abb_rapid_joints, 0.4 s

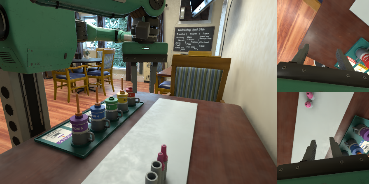R joints 97 32 -97 87 -83 86 -63, 650 -150 215, 0 1 -100, -89 -46 0, 36. L joints 91 86 -97 125 87 -85 -119, 418 432 161, 0 0 -100, 38 -93 0, 72. Torso joints 602. Base. Camera 791 -539 326, -36 89 -28, 93 38 2
T_ROB_R: MoveAbsJ [97.3,31.9,-97.3,87.3,-83.1,86.1,-62.8], vmax, fine, tool0;
T_ROB_R: g_MoveTo 35.5;
T_ROB_L: MoveAbsJ [91.2,86.5,-96.6,125.4,86.8,-85.4,-118.8], vmax, fine, tool0;
T_ROB_L: g_MoveTo 72.1;
Set_torso [601.6];
Set_base [0.0,0.0,0.0];

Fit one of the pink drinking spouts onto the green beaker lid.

T_ROB_R: MoveAbsJ [95.2,33.7,-97.7,74.4,-84.1,86.0,-68.4], vmax, fine, tool0;
